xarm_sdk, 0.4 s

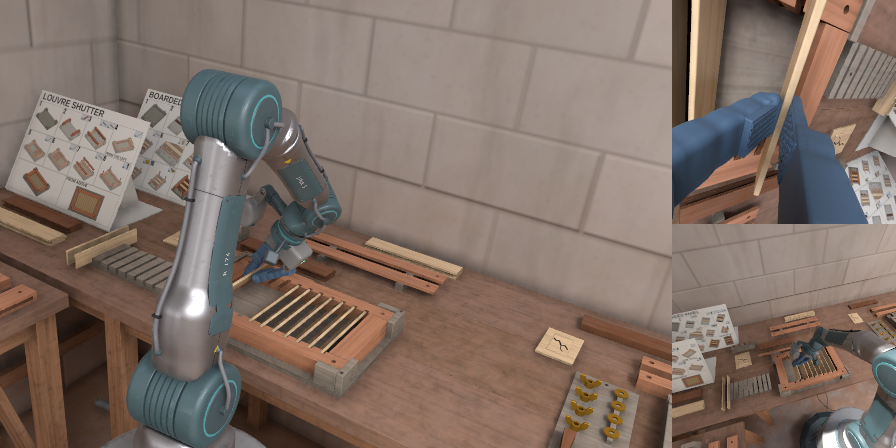R 469 34 96, 20 53 -82, 28 77 57, 5. Base. Camera -663 -289 761, 90 13 -42, 18 -98 10
arm.set_servo_cartesian([468.6, 33.6, 95.9, 145.3, 0.7, 160.0])
arm.set_gripper_position(43)
base.move(0.0, 0.0, 0.0)

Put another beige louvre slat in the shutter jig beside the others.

arm.set_servo_cartesian([452.6, -26.2, 83.2, 140.4, 0.2, 160.4])
arm.set_gripper_position(0)
base.move(-0.1, 0.0, 0.0)
